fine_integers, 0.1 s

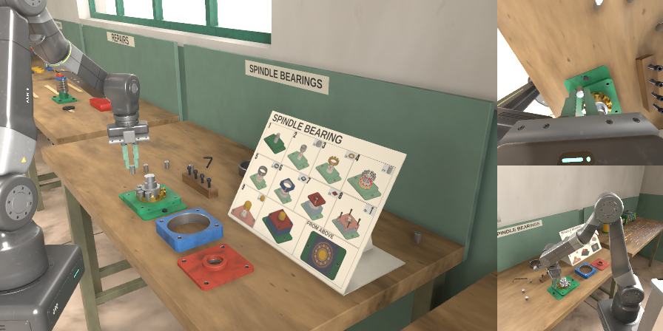R 247 378 95, 0 0 -100, 95 30 0, 14. Base. Camera 587 -873 576, 0 93 -37, 100 -1 -2
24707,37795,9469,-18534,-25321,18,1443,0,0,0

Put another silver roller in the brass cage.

27907,35502,9602,-17559,-26055,17,0,-2,0,0
